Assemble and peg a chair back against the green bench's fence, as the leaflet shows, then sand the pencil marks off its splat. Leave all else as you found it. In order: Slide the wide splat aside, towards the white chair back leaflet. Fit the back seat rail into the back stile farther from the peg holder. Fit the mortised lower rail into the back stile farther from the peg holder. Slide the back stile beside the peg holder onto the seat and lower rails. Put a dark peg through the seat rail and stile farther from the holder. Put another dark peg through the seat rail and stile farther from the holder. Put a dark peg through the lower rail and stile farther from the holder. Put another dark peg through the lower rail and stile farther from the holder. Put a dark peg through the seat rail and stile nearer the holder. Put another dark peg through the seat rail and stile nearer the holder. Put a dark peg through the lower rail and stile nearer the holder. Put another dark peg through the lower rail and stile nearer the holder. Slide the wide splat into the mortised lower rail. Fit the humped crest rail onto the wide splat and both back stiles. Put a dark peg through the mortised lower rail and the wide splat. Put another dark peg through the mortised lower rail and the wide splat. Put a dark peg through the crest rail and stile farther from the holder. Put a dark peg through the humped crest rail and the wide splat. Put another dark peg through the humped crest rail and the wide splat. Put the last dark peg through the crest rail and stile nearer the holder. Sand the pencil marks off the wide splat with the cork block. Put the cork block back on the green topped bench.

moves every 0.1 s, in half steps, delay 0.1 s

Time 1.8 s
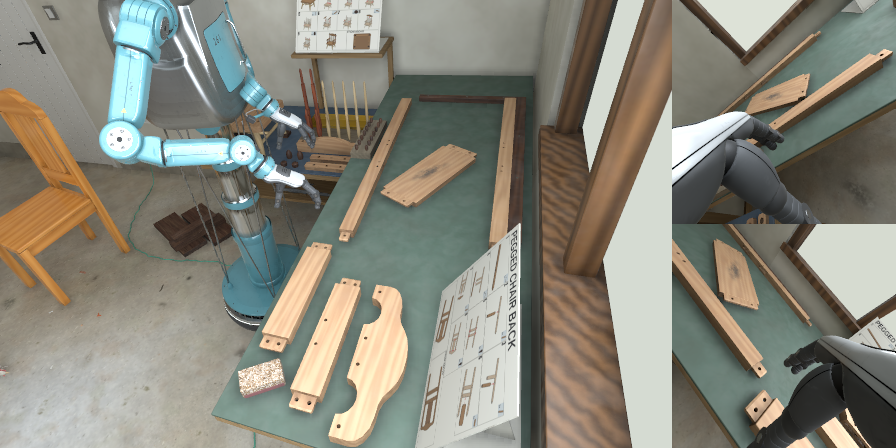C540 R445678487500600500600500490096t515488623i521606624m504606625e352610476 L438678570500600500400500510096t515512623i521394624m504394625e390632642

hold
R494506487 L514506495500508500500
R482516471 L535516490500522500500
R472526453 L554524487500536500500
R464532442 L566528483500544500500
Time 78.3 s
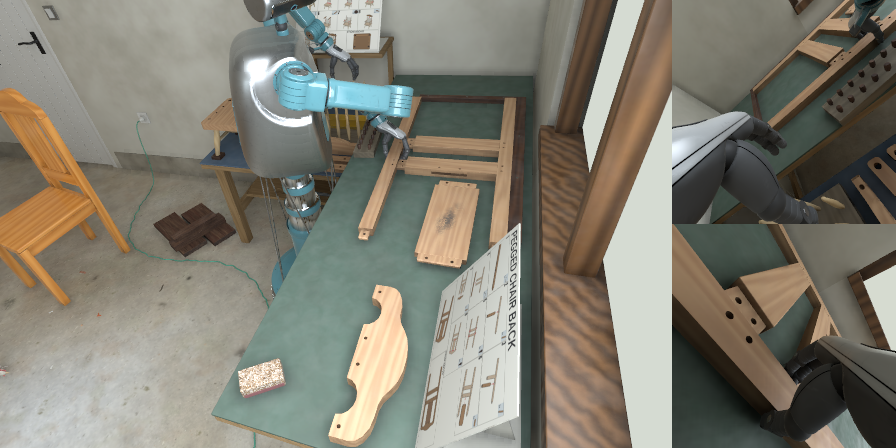C540 R525714591490596476594501465038t514519624i521572625m504573625e524639547 L483676700500600500403500525080t515500624i521405625m504405625e419571712

R493498507
R496498512
R500498514
R502498513
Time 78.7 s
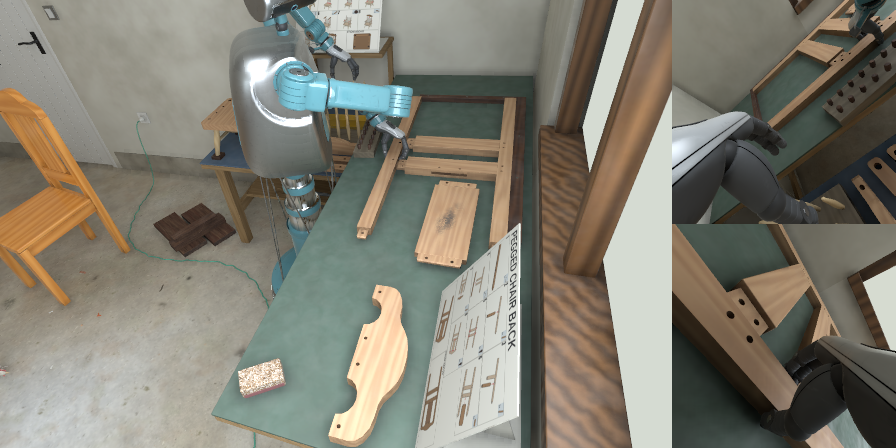C540 R525714592490596476594501465038t514519624i521572625m504573625e524639548 L483676700500600500403500525080t515500624i521405625m504405625e419571712

R501498509
hold
R500498503
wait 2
R506498498
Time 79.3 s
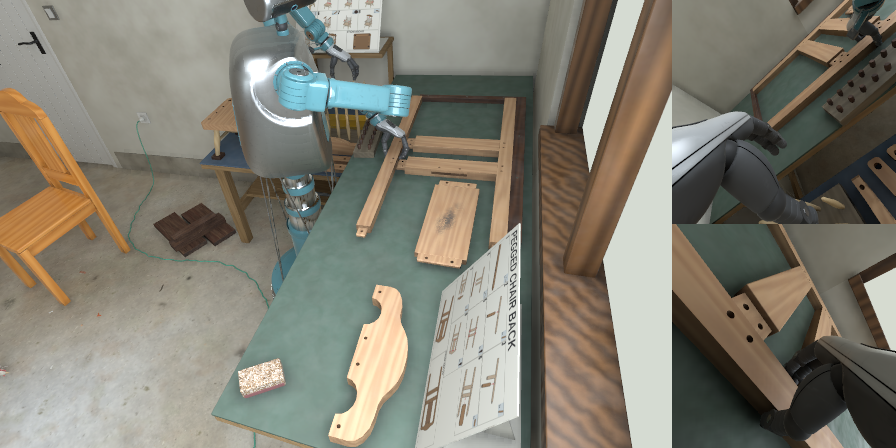C540 R525714593490596476593501465038t515519624i521572625m504573625e523639550 L483676700500600500403500525080t515500624i521405625m504405625e419571712

R511498495
R515498494
R517498493
R519498492
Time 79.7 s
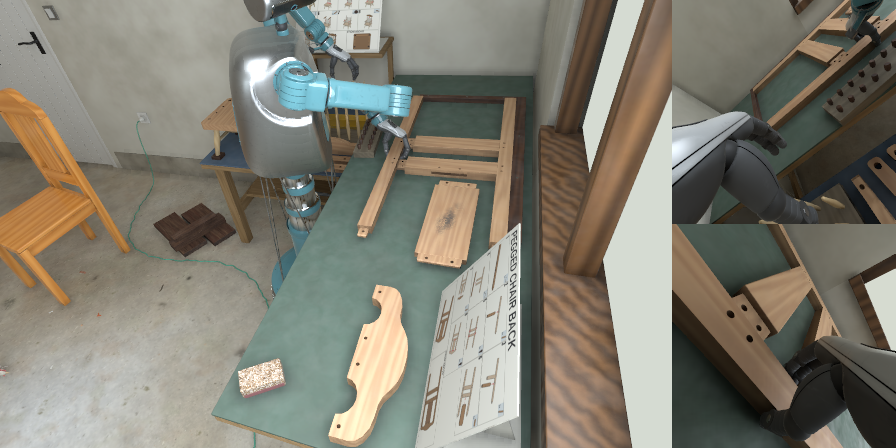C540 R526714593490596476594501465038t515519624i521572625m504573625e524639549 L483676700500600500403500525080t515500624i521405625m504405625e419571712

R519498492
R515498494e505490497
R508498497t507543483
hold
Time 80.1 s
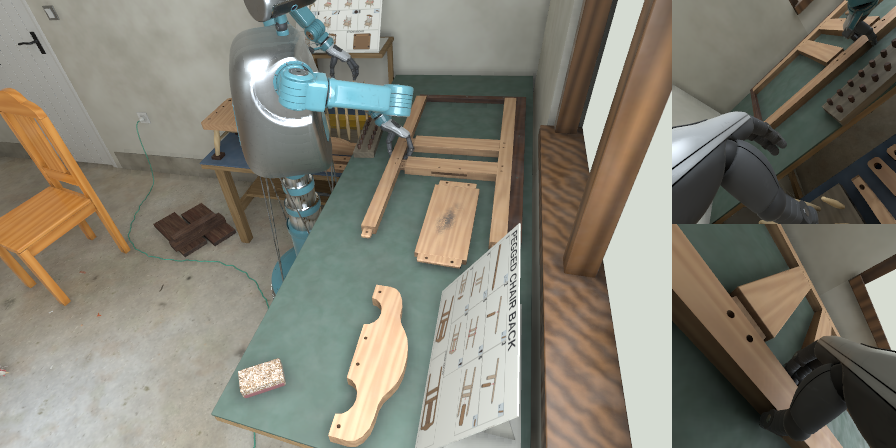C540 R529714592490596476594501465038t515519624i521572625m504573625e524638547 L483676700500600500403500525080t515500624i521405625m504405625e419571711

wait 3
R500496500
hold
hold
R502496499
R505496497500498500500
R515496494
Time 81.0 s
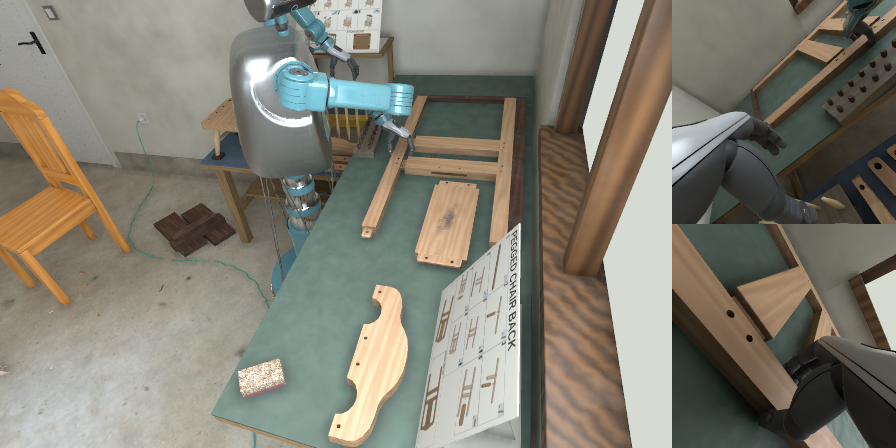C540 R530714591490596476594501465038t516519624i521572625m504573625e525637547 L483676700500600500403500525080t515500624i521405625m504405625e419571711

R523496491
R528498491
R524498493
R515496494
